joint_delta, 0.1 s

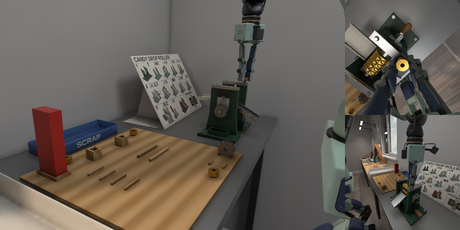R joints 34 28 -21 89 11 66 -27, 366 -395 208, 0 1 -100, -52 -86 -1, 23. Torso joints 326. Base. Camera 150 548 312, 47 -84 -28, -87 -49 3

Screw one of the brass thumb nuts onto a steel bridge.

R461511443497530508758490 B500500500
